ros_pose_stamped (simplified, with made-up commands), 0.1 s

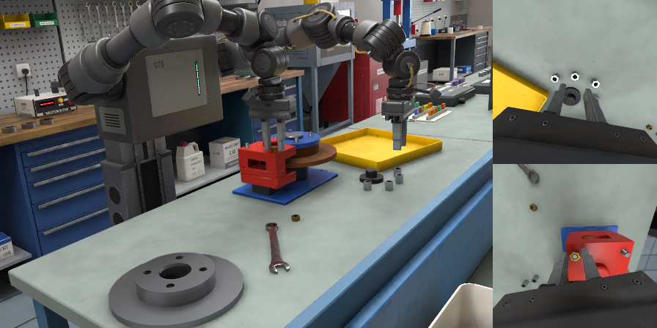R 469 3 147, 0 0 -100, -98 -20 0, 26. L 683 268 112, 0 0 -100, 14 -99 0, 34. Base. Camera 1211 -940 459, -64 71 -29, 76 65 -7
right_pose: {position: {x: 0.4690, y: 0.0031, z: 0.1469}, orientation: {x: 0.776, y: -0.631, z: 0.001, w: 0.001}}
right_gripper: {position: 0.0262}
left_pose: {position: {x: 0.6826, y: 0.2680, z: 0.1116}, orientation: {x: -0.997, y: -0.072, z: -0.001, w: 0.001}}
left_gripper: {position: 0.0342}
base: {forward: 0.0000, left: 0.0000, turn_left: 0.000}

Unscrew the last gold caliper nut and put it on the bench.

right_pose: {position: {x: 0.4692, y: 0.0024, z: 0.1464}, orientation: {x: 0.605, y: -0.796, z: 0.000, w: 0.001}}
left_pose: {position: {x: 0.6828, y: 0.2677, z: 0.1114}, orientation: {x: -0.997, y: -0.072, z: -0.001, w: 0.001}}
